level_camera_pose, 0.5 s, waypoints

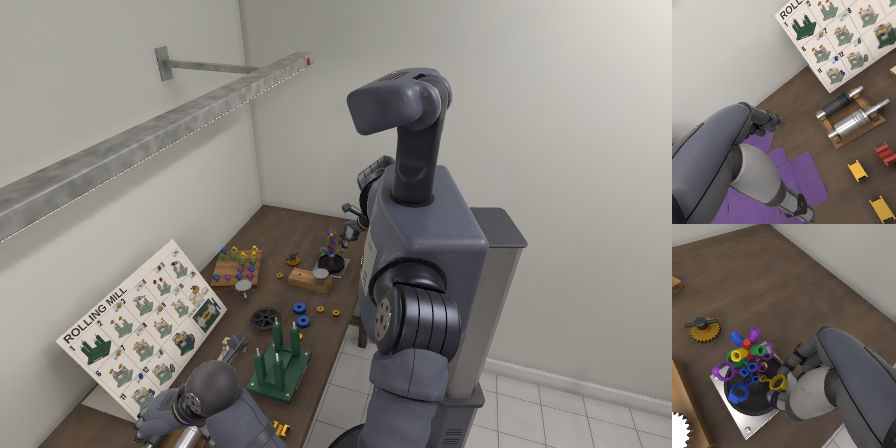R 28 890 1197, -39 88 -27, -26 18 95, 8, tips 16 30 125, 15 63 125, 7 44 66, -10 41 59, -22 40 54. L -266 692 382, 0 100 0, 96 0 -30, 96, tips 15 12 123, 21 -106 124, 4 -106 125, -13 -107 122, -28 -104 102. Base. Camera 981, 0 55 84, 100 -1 0
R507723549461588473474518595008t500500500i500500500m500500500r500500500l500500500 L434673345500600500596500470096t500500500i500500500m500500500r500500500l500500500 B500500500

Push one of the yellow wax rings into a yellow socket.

R505724549461588473474518595000t500507498i501494499r500500501l501500501
